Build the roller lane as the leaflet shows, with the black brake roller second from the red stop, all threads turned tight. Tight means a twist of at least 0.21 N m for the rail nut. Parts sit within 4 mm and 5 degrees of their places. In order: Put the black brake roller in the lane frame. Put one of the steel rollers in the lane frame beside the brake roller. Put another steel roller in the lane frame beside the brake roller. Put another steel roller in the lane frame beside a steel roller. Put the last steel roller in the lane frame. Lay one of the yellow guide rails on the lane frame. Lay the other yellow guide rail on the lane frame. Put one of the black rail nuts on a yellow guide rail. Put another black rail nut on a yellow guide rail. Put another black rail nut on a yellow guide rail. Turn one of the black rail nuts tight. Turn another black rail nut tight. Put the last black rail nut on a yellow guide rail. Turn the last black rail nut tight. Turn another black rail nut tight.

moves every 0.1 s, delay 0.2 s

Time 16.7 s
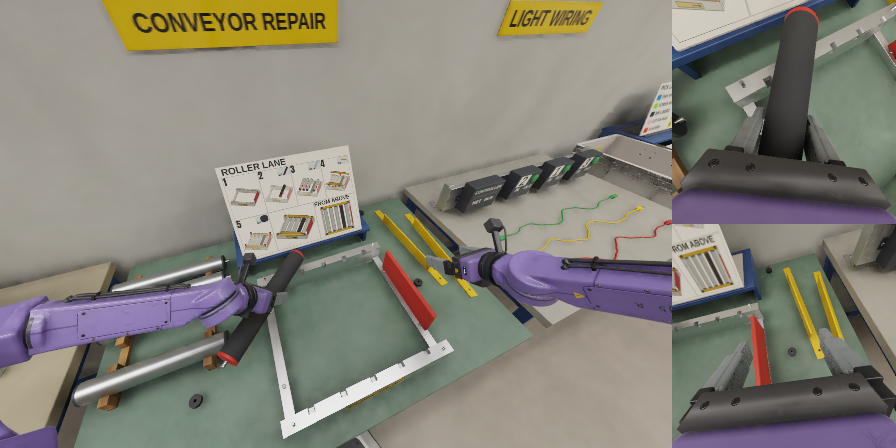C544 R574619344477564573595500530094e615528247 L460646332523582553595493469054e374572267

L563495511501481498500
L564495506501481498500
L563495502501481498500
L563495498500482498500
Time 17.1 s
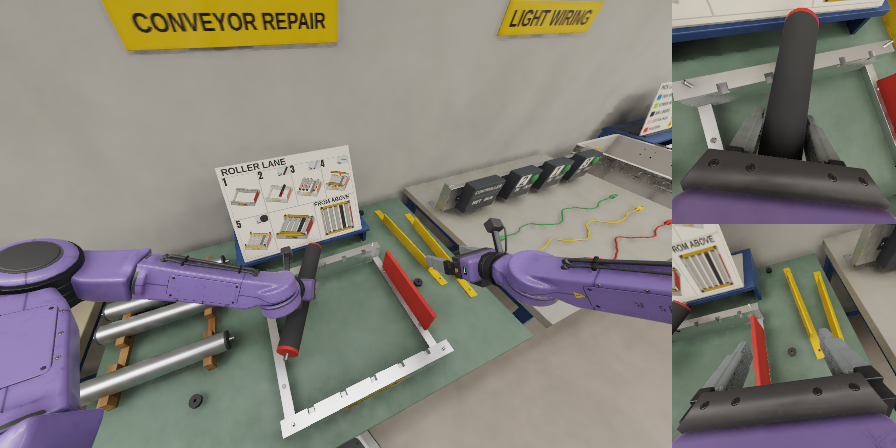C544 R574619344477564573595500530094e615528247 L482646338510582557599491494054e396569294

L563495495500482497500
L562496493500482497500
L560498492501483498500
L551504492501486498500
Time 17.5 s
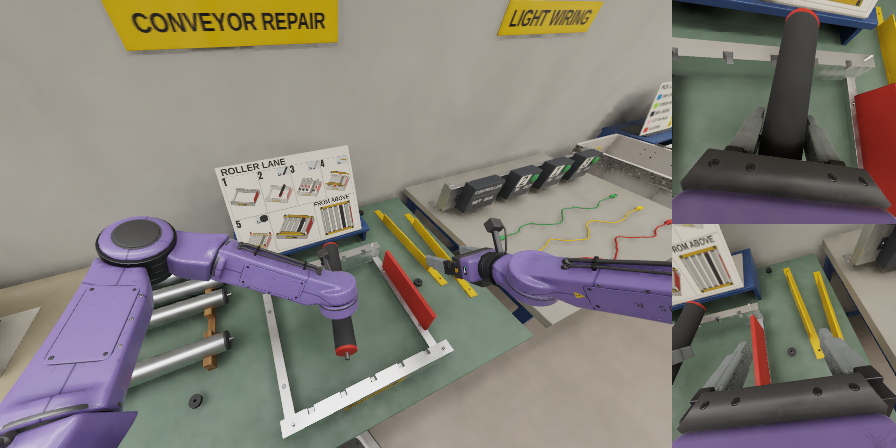C544 R574619344477564573595500530094e615528247 L504646338498582558598489519054e424570307

L539511494501489498500
L523514496500494498500
L509512498
L502506499
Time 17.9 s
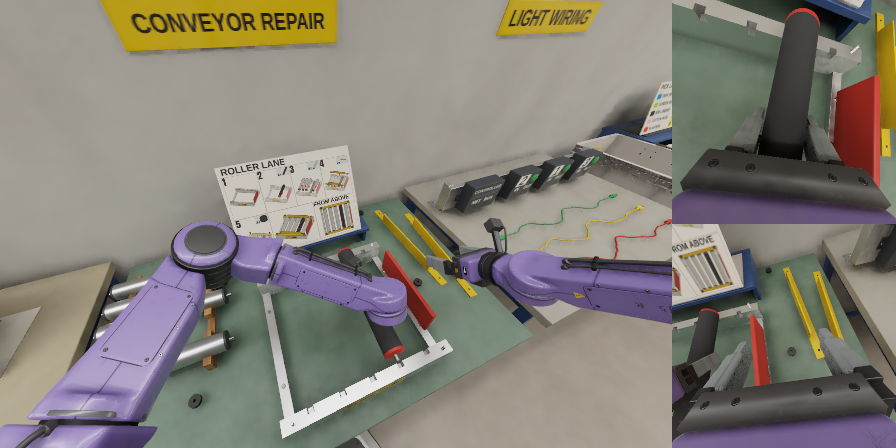C544 R574619344477564573595500530094e614528247 L521650336488581557592487537054e447574309

L499501499500500500500
hold
hold
hold
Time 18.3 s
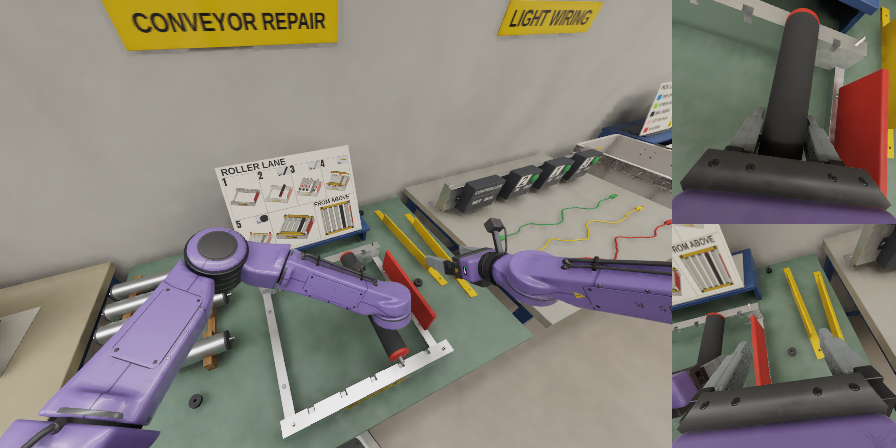C544 R574619344477564573595500530094e615529247 L523653335489581557592487537054e451577308

hold
hold
hold
hold
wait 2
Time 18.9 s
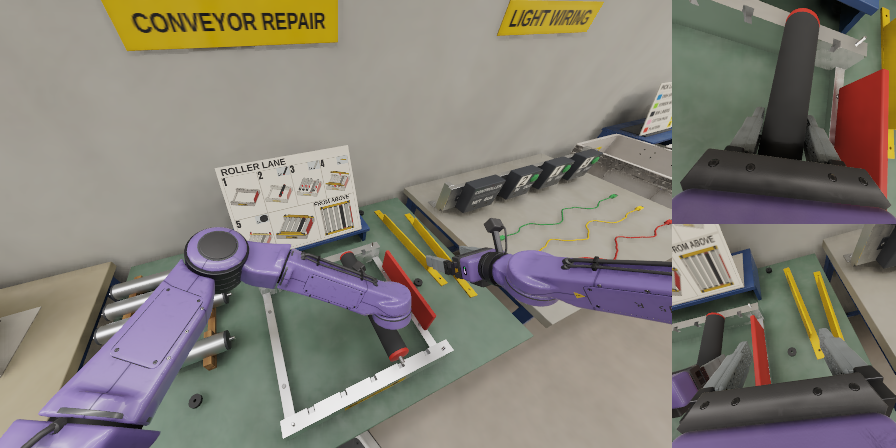C544 R574619344477564573595500530094e615529247 L522653335488581557592487537054e451577308

L499498498
L499501498
L500505498499500499500
L500509498
L500511499
L499511499
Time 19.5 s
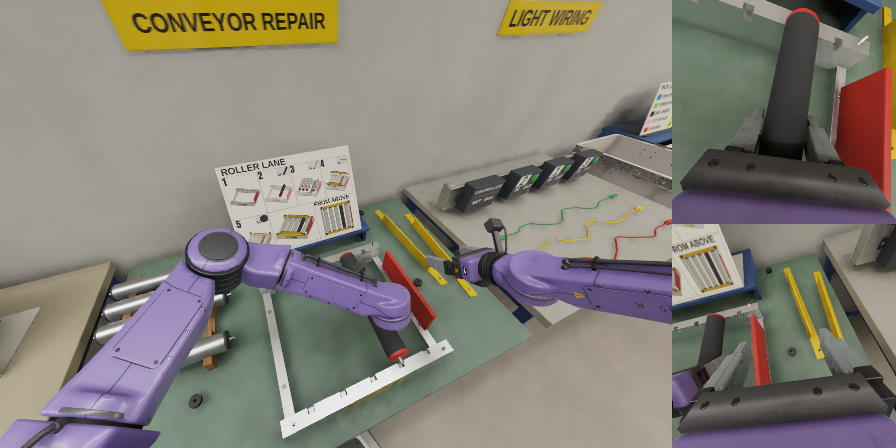C544 R574619344477564573595500530094e615529247 L522654335489582557592487537054e451578308

L500510499501500500500
L500508499501500501500
L500507499502501501500
L500503499
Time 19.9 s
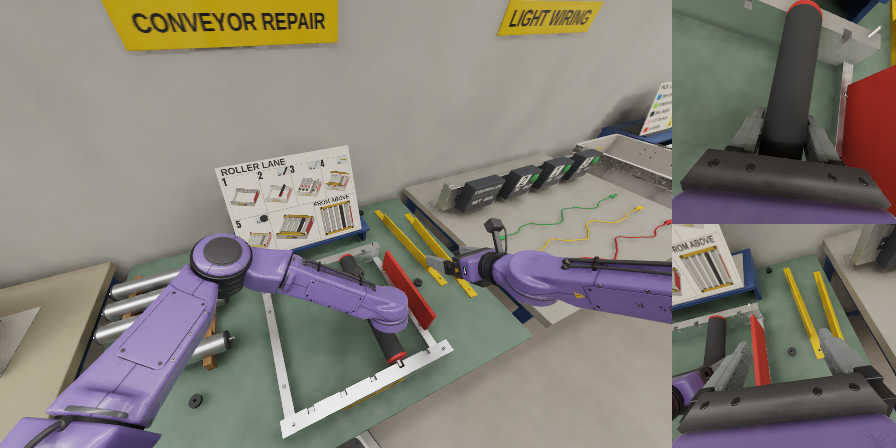C544 R574619344477564573595500530094e615529247 L522659336488582557591487538054e451581308

hold
hold
L500497499500500500500
hold
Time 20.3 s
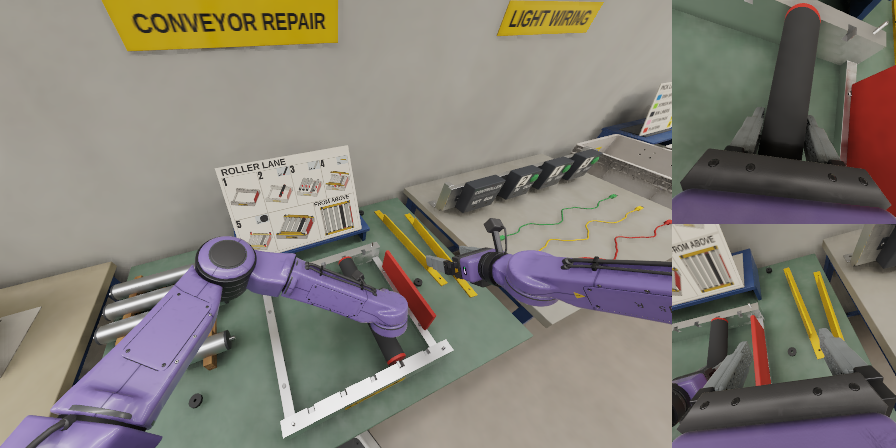C544 R574619344477564573595500530094e615529247 L522661336488580558592487538054e452582308

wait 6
L500497498500500500510
L500499499500500500505
hold
hold
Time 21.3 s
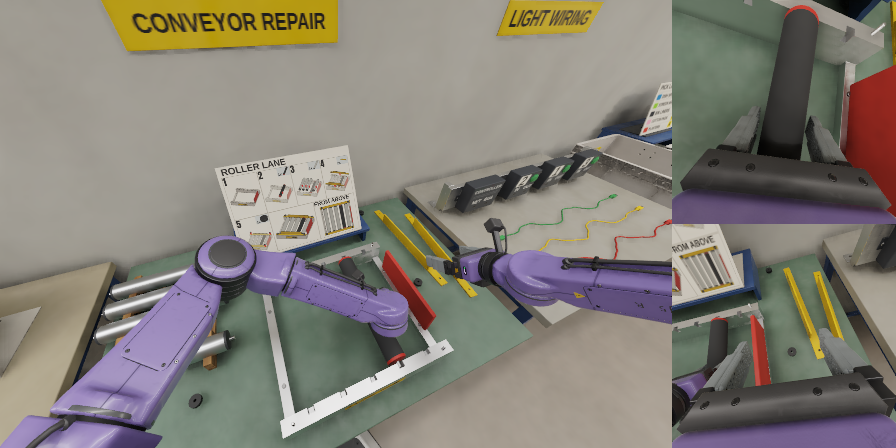C544 R574619344477564573595500530094e615529247 L522661336488580558592487538064e452582308

hold
L499495500500501500500
L500485500
L494469501501499500500
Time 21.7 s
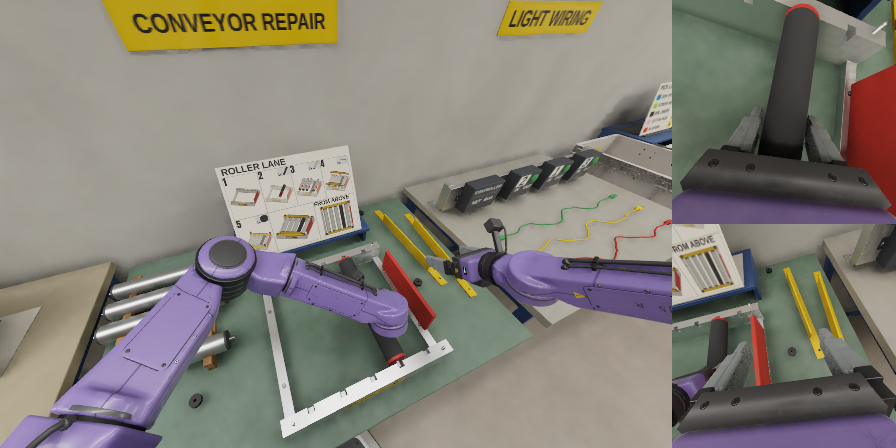C544 R574619344477564573595500530094e615529247 L522661336488580558592487538059e452582308

L485453502501496501500
L466452505501491502500
L445466508501485503500
L428483510501481503500
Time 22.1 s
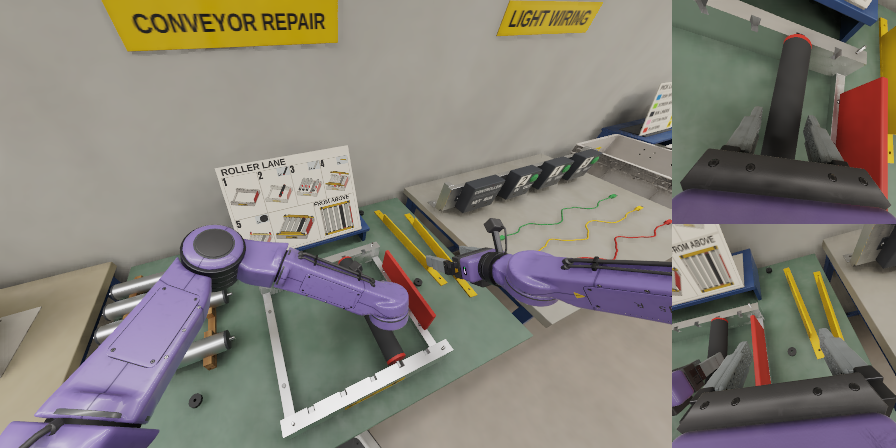C544 R574619344477564573595500530094e615529247 L519649336486580559591487540059e449576309

L419493510501478504500
L417497509501477504500
L417498507501477504500
L417499505501477505500
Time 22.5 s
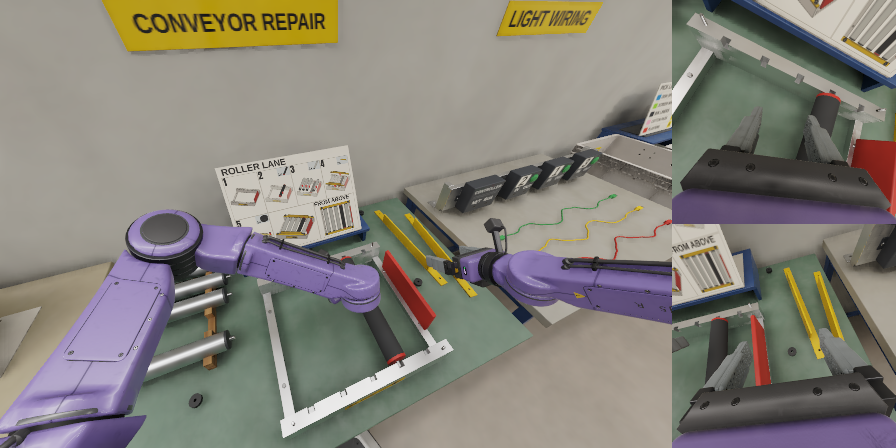C544 R574619344477564573595500530094e615529247 L494642340471578555580489559059e435568309

L417499502501477505500
L417499499500478505500
L417499497500478504500
L417499495500477504500
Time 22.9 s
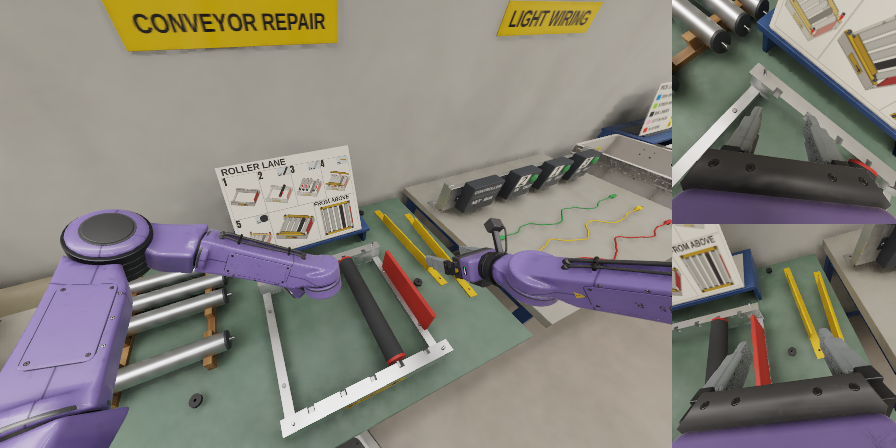C544 R574619344477564573595500530094e615529247 L465642341453576545562491578059e418565305

L417499493500477504500
L418498493499477505500
L418498495499478505500
L419499499499478505500
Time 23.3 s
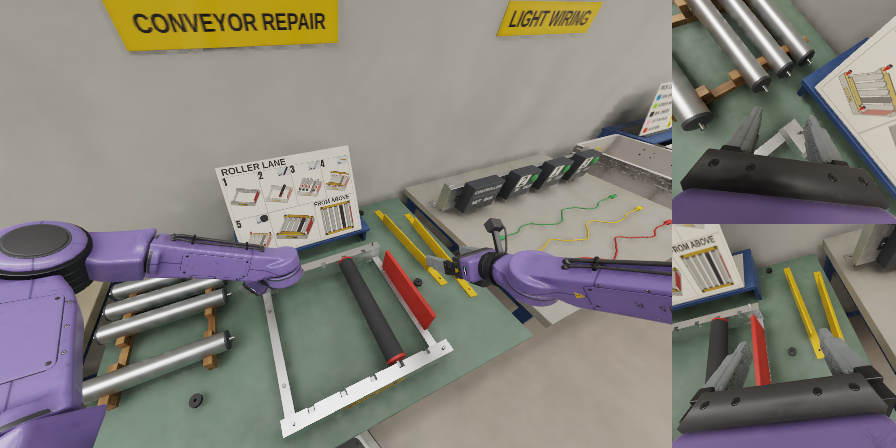C544 R574619344477564573595500530094e615529247 L436641340440574531539493592059e401563297

L419499503499478504500
L420499507498477504500
L421498512498477504500
L423498516498478504500
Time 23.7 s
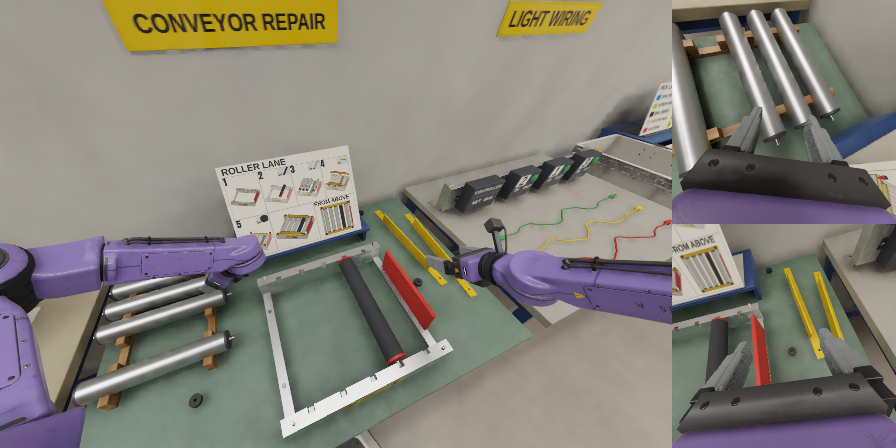C544 R574619344477564573595500530094e615529247 L404641340430571509509496599059e387563285

L424498520498479504500
L425499522498479504500
L427499523498479504500
L438498520498482504500
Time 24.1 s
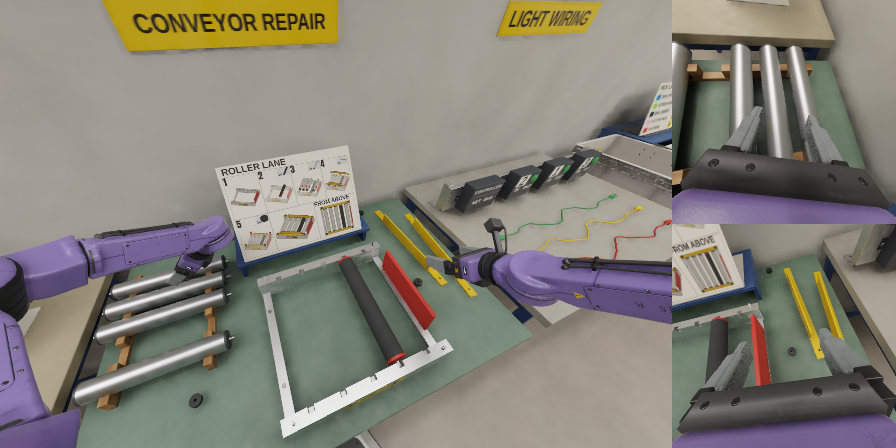C544 R574619344477564573595500530094e615529247 L380640346427568490486499599059e386565284

L453498515499486503500
L471498509500492502500
L486499504
hold
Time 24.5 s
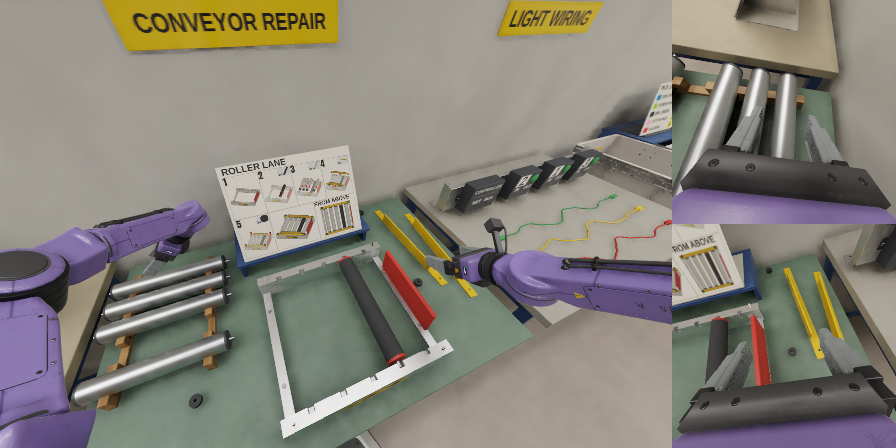C544 R574619344477564573595500530094e615529247 L360640353429565473465500594059e391570290

hold
hold
hold
hold
hold
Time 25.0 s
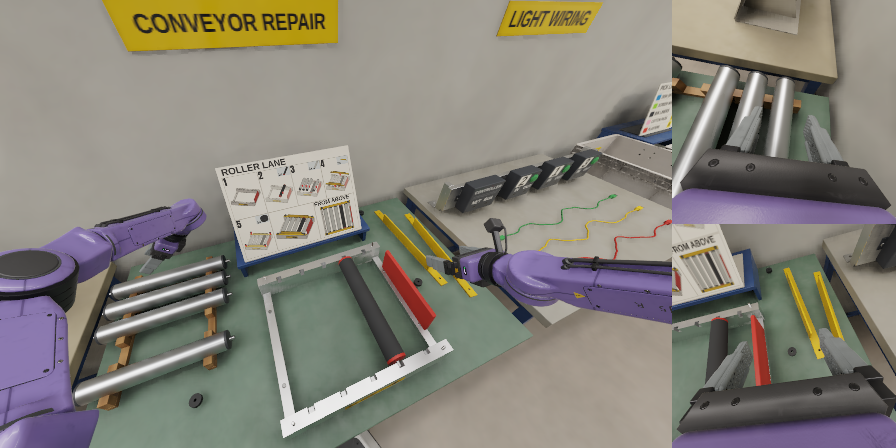C544 R574619344477564573595500530094e615529247 L357640353429564472464500593059e392571292

hold
L499500501
hold
L500501501
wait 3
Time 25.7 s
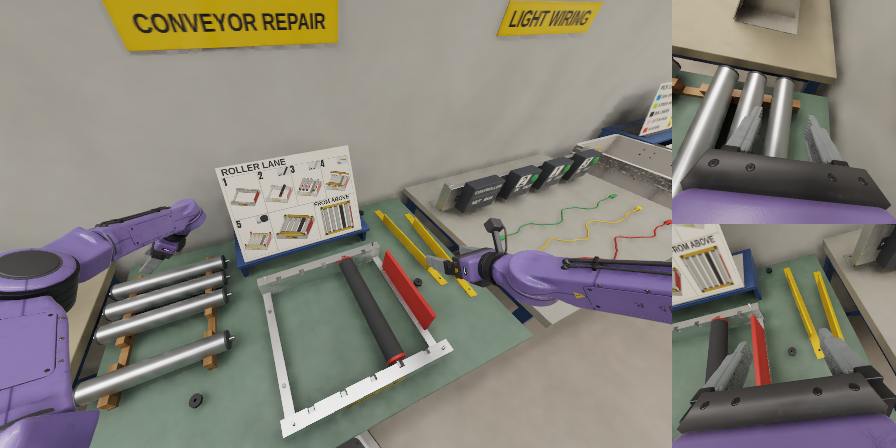C544 R574619344477564573595500530094e615529247 L357640354429564472464500593059e392571292

L500503500501500498500
L501508500502500494500
L502517501504500489500
L503524501505500486500
L503531501506500485500
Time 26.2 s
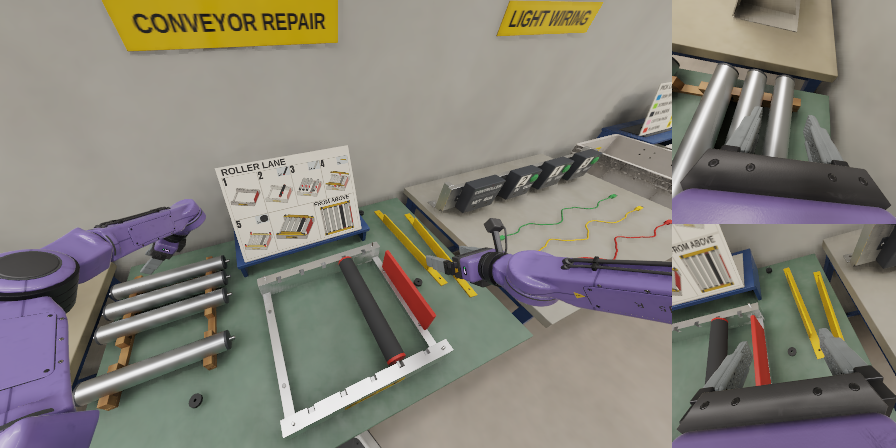C544 R574619344477564573595500530094e615529247 L357641354430566473464500593059e392572291

L502534501505499487500
L502535501
L501533500502500496500
L501532500
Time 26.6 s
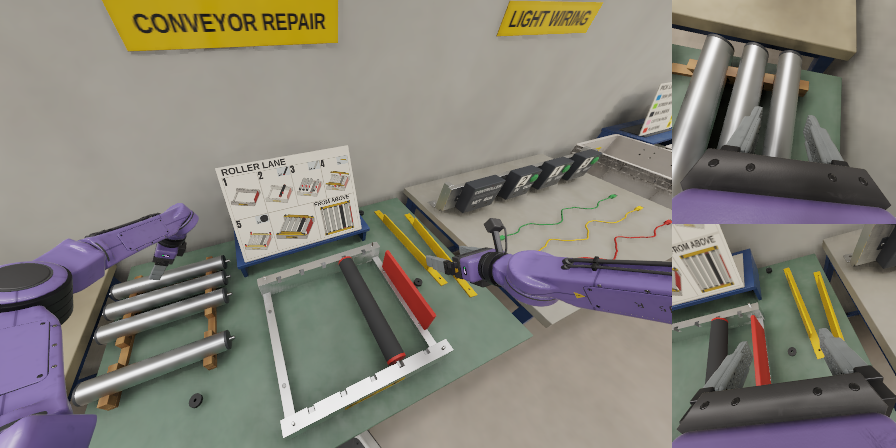C544 R574619344477564573595500530094e615529247 L358653354444580477463500593059e389578289

L500529500
L500523500
L500516500
L500509500
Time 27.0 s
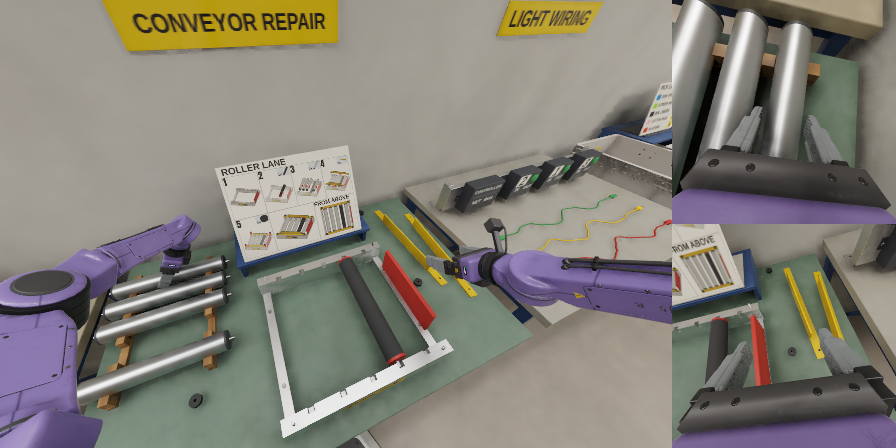C544 R574619344477564573595500530094e615529247 L359663354446581478463500593059e391582290

hold
hold
hold
L500500500500500500474
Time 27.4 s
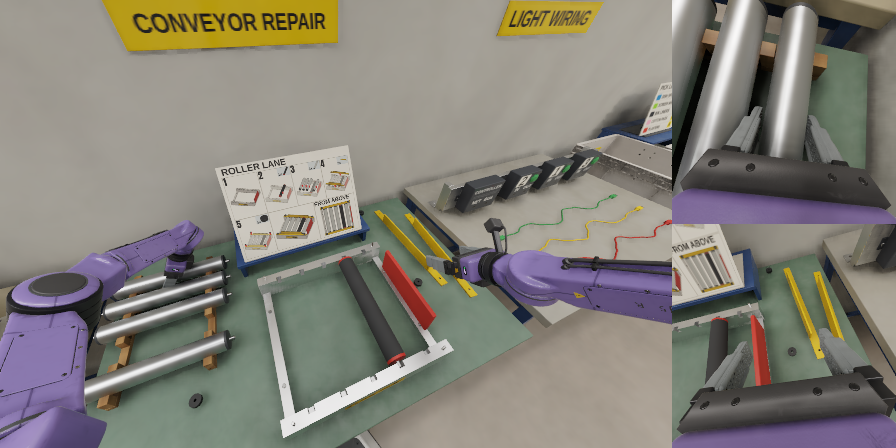C544 R574619344477564573595500530094e615529247 L358667354446581478463500593059e392585291

hold
hold
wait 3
L500491500
L500480500
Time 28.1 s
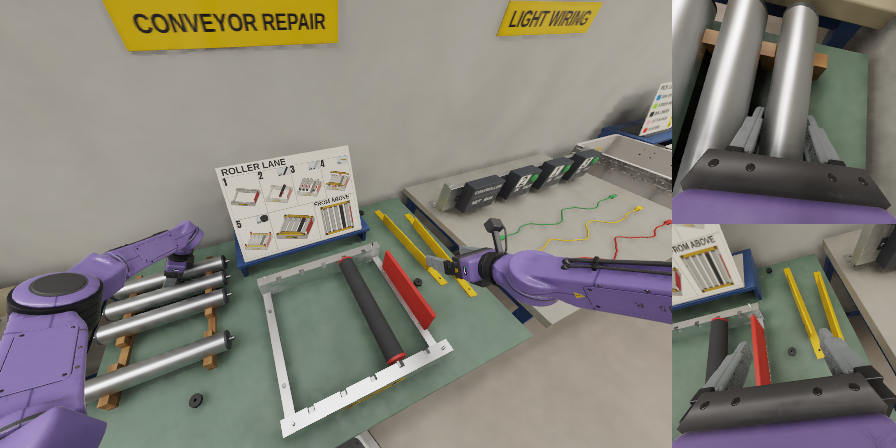C544 R574619344477564573595500530094e615529247 L358667354446581478463500593054e392585291

L500460500
L504445499
L514438494501503500500
L525443488501506500500
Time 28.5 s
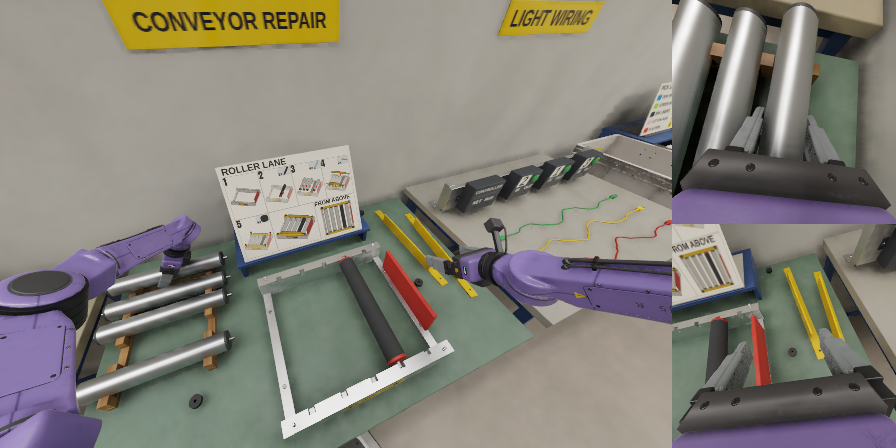C544 R574619344477564573595500530094e616528247 L359659354445581479464500593054e391581289

L539460480501510500500
L549477475501512500500
L556490472501513500500
L559495471501514500500
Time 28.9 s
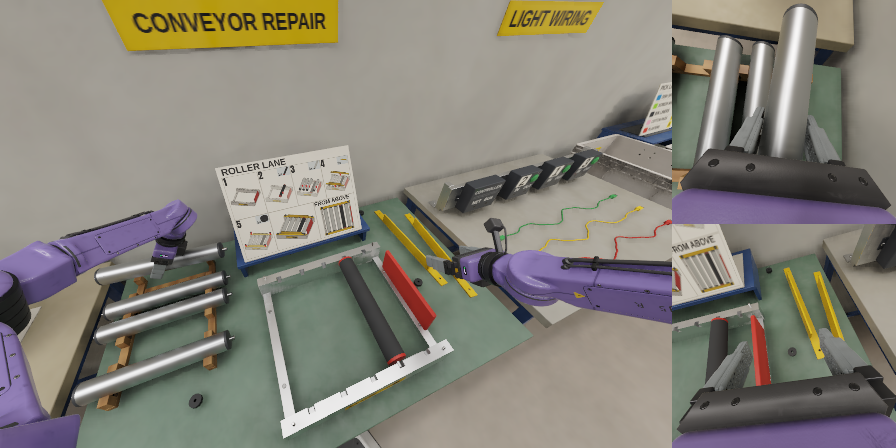C544 R574619344477564573595500530094e615529247 L368642349443581485472498596054e383570282

L561497471501515499500
L561498472501515499500
L562498475502515499500
L563497478502516499500e505499507
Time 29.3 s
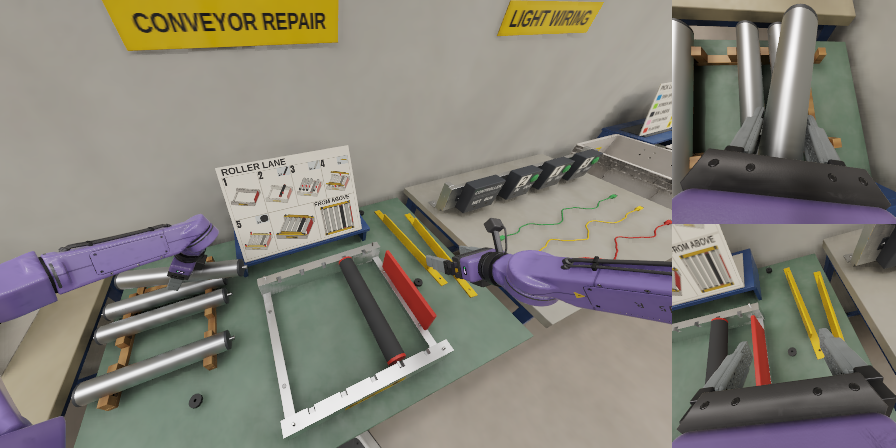C544 R574619344477564573595500530094e615529247 L388641339442581497490497599054e379567275

L565497481502516499500
L566498485501517499500
L567498489501517499500
L568498492501517499500
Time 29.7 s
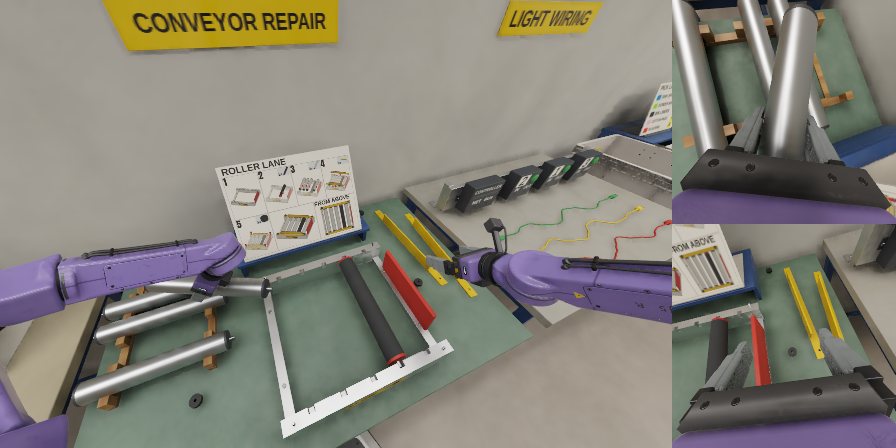C544 R574619344477564573595500530094e615529247 L410641332442581510509494599054e380566277

L568498496502517499500
L569498500502517498500
L569498504502517498500
L570498506502517498500
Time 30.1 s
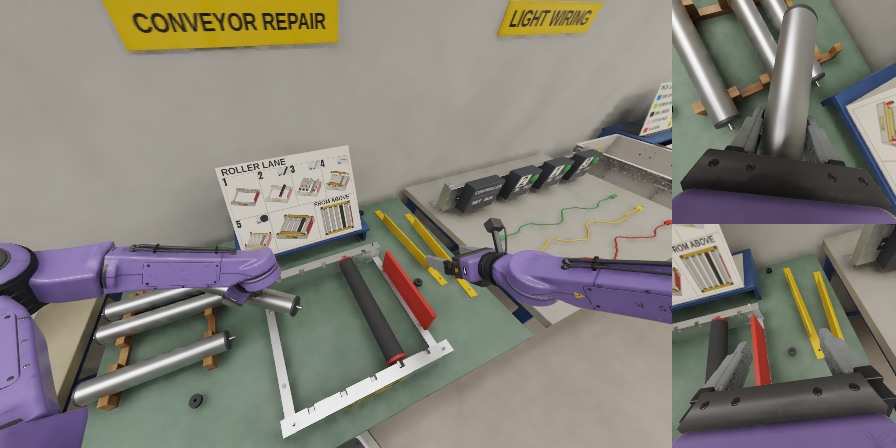C544 R574619344477564573595500530094e615528247 L434641330446581523530493595054e390564288

L570498508502517498500
L570497509501517498500
L570497509501517498500
L570497508501517498500
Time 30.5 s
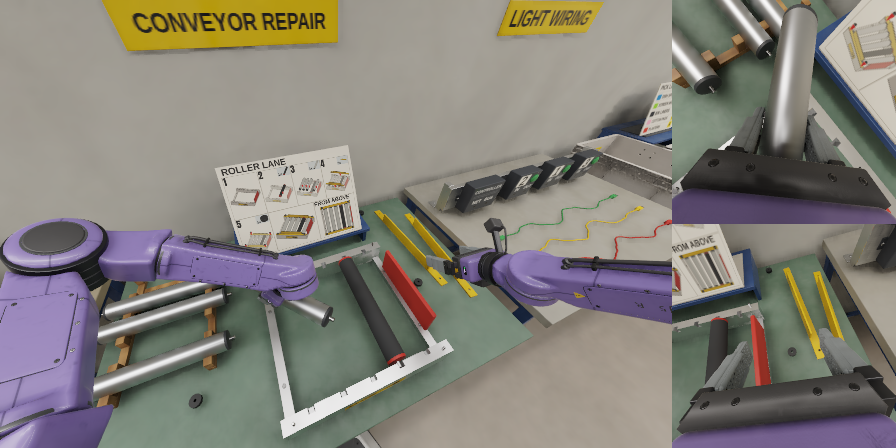C544 R574619344477564573595500530094e615528247 L458641332453581535548490587054e405564299

L570498508502517498500
L570498508502517497500
L570497508501517497500
L570497507501517497500
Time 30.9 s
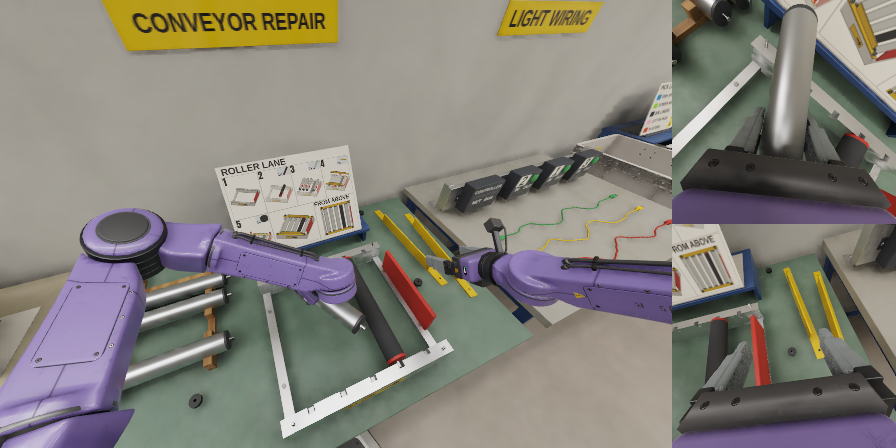C544 R574619344477564573595500530094e615528247 L482641336462581545565489575054e423565306

L570497507501517498500
L570497507501517498500
L571497507501517497500
L570497507501516497500
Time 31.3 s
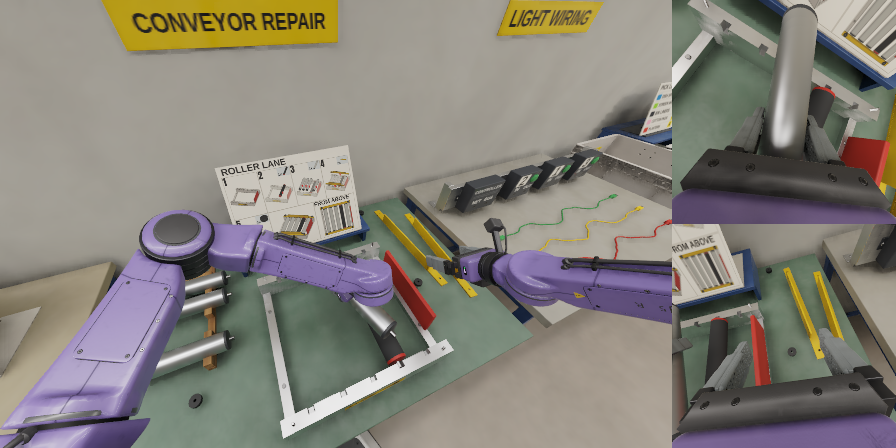C544 R574619344477564573595500530094e615528247 L506642339473581552578487561054e440568309

L567500506501516497500
L560505505501514498500
L544516503501511498500
L527524502501507498500
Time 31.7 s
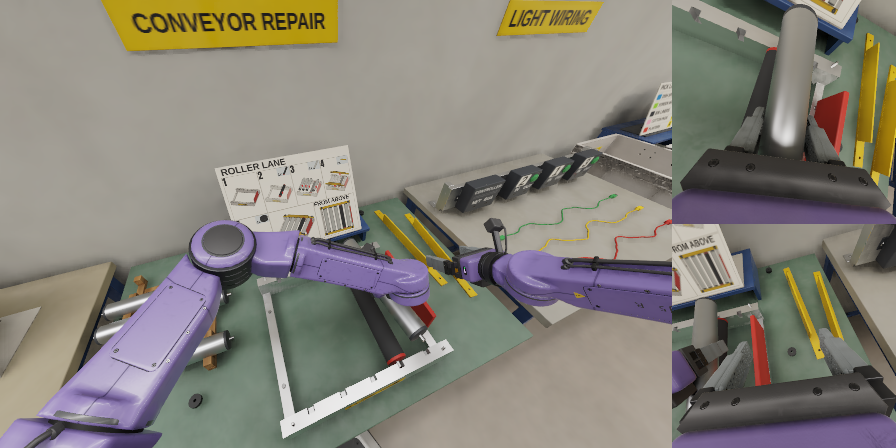C544 R574619344477564573595500530094e615528247 L533643342487581557589484543054e459574306

L512525500
L504519499
L502510498
L501502499
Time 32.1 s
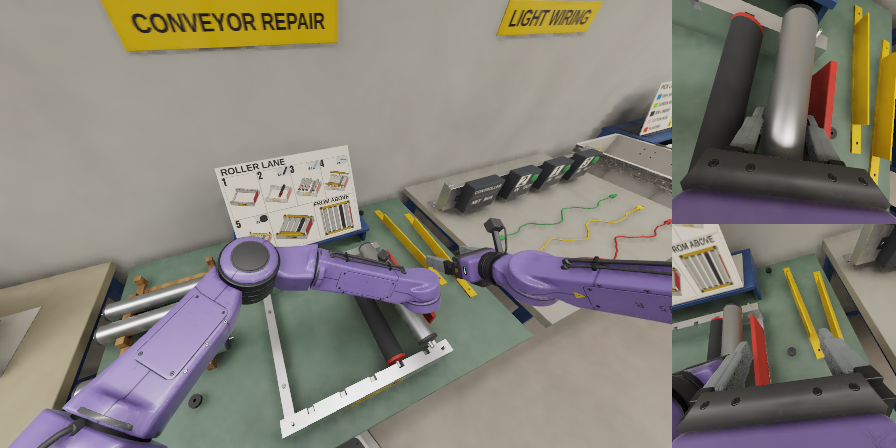C544 R574619344477564573595500530094e615528247 L539651342491581558591483537054e464579305

hold
hold
hold
hold
hold
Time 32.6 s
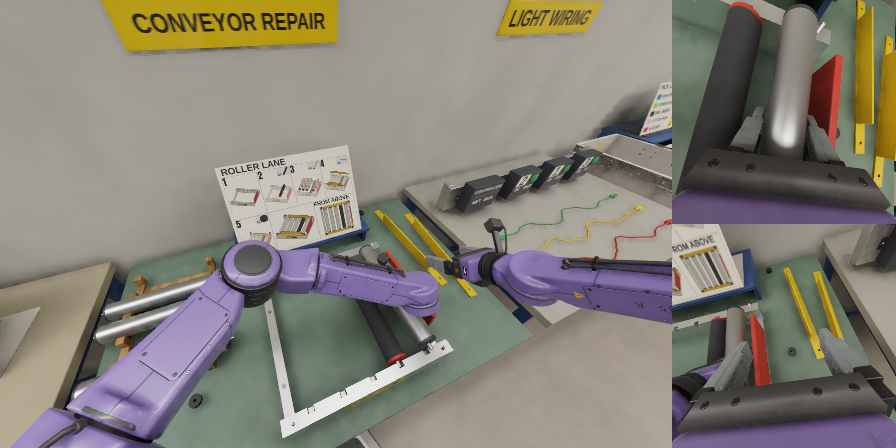C544 R574619344477564573595500530094e615529247 L540653342492581558591483537054e465581304

hold
hold
L500498498
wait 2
L500499499
L500502499
L500506499
L500510498499500499500
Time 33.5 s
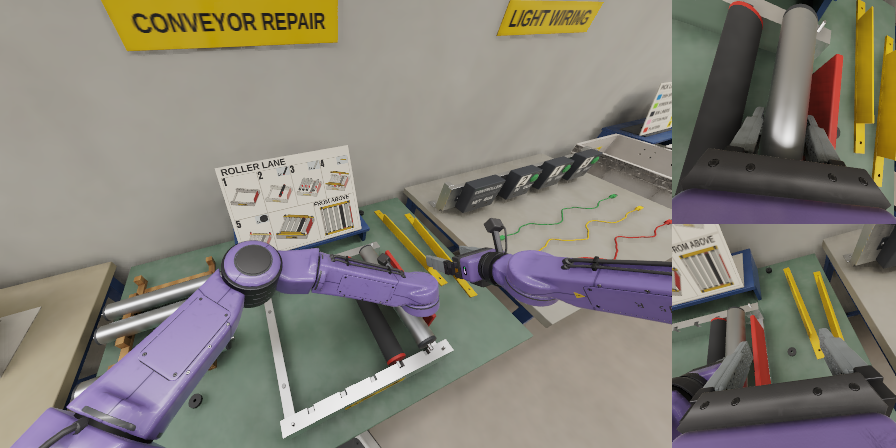C544 R574619344477564573595500530094e615529247 L540653342492581558591483537054e465582304

L499512499
L498512500
L498511501501500501500
L499509500502501501500
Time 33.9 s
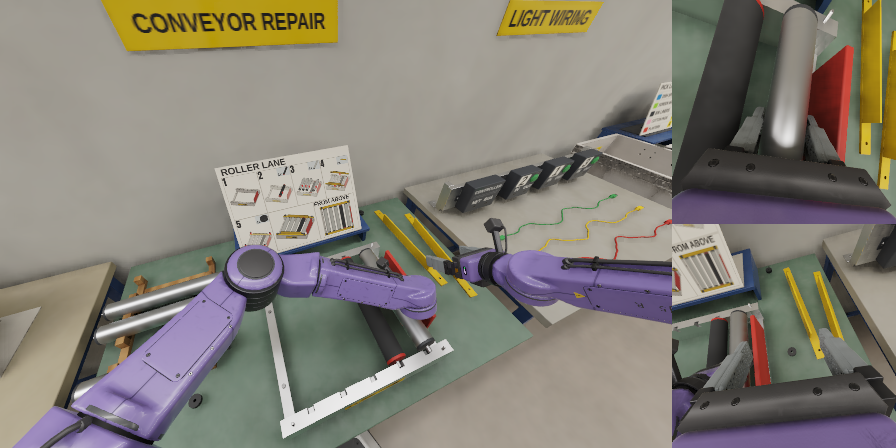C544 R574619344477564573595500530094e615529247 L540657342492581558591482537054e465584304

L500507499
L500504499502500500500
hold
hold
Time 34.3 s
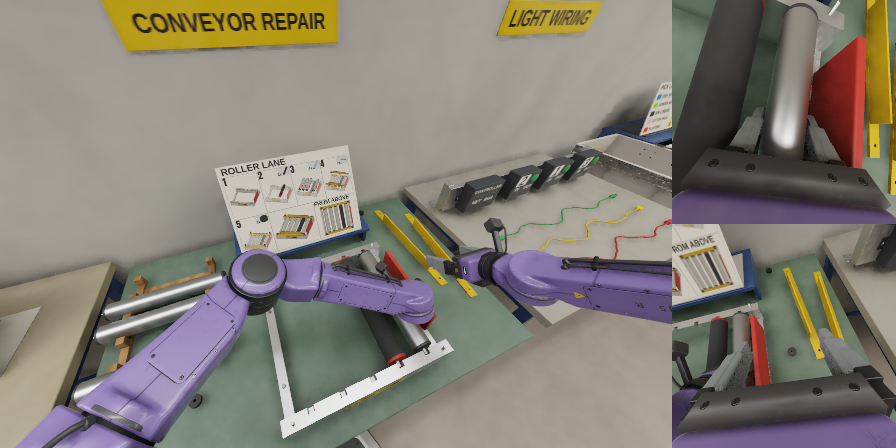C544 R574619344477564573595500530094e615529247 L540661343492580559592483536054e466586304

hold
L500501500500500500510
L500501500500500500505
hold
hold
